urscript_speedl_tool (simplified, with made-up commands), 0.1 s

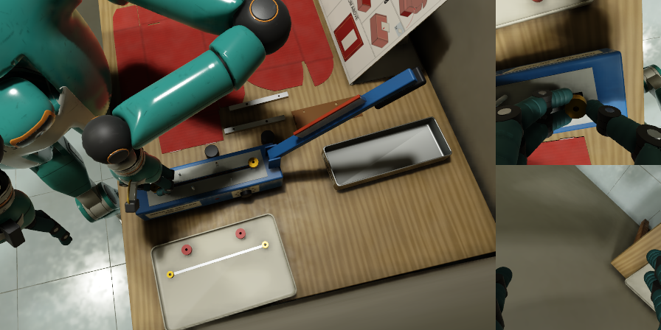R -360 544 50, -23 88 -42, 52 48 71, 126, tips 0 -75 146, 12 74 147, -12 74 147. L -229 734 226, 0 100 0, -100 0 1, 11, tips 0 15 145, 12 -14 146, -12 -13 146. Base. Camera 829, -4 94 34, 100 5 0

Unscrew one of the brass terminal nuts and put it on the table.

right: speedl(in_tool([0.000, 0.000, 0.000, 0.00, 0.00, 0.00]), a=5)
right: rq_move(0)
right: set_thumb([0.000, 0.000, 0.000])
right: set_index([0.000, 0.000, 0.000])
right: set_middle([0.000, 0.000, 0.000])
left: speedl(in_tool([0.005, 0.002, -0.008, -0.08, -0.02, -2.13]), a=5)
left: rq_move(255)
left: set_thumb([0.000, 0.013, 0.012])
left: set_index([0.000, -0.011, 0.009])
left: set_middle([0.000, -0.005, 0.010])
set_base([0.000, 0.000, 0.00])
